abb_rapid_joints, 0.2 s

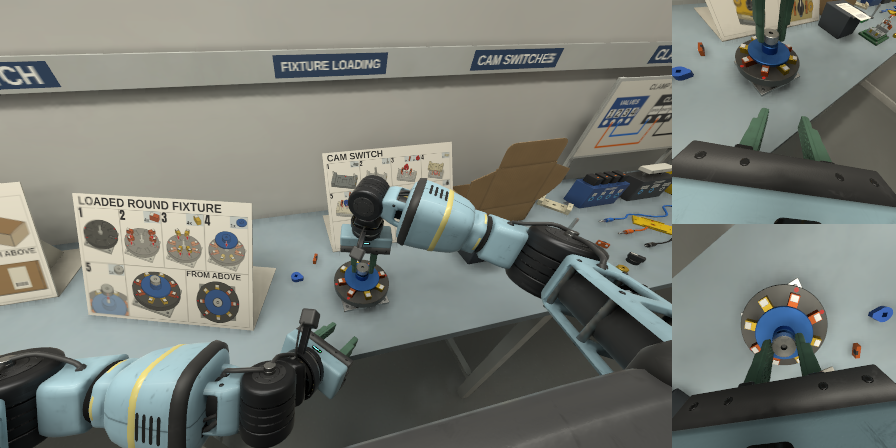R joints 81 31 -73 88 72 -95 70, 507 -168 90, -1 0 -100, 29 96 0, 31. L joints 72 22 -100 124 4 -64 -109, 355 -79 76, 56 -60 -57, -73 -68 -1, 42. Torso joints 499. Base. Head -12 40. Camera 122 -18 573, 75 -16 -64, -21 -98 0
T_ROB_R: MoveAbsJ [80.8,30.8,-72.5,88.1,71.7,-95.5,70.3], vmax, fine, tool0;
T_ROB_R: g_MoveTo 31.3;
T_ROB_L: MoveAbsJ [71.8,22.0,-99.9,124.3,3.6,-63.9,-109.1], vmax, fine, tool0;
T_ROB_L: g_MoveTo 42.4;
Set_torso [498.7];
Set_base [0.0,0.0,0.0];
Set_head [-12.0,39.9];

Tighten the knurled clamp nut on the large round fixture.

T_ROB_R: MoveAbsJ [79.5,30.5,-70.7,87.8,70.6,-96.3,96.7], vmax, fine, tool0;
T_ROB_R: g_MoveTo 0.5;
T_ROB_L: MoveAbsJ [71.8,22.0,-100.0,124.1,3.6,-63.8,-109.0], vmax, fine, tool0;
Set_base [0.1,-0.1,0.0];
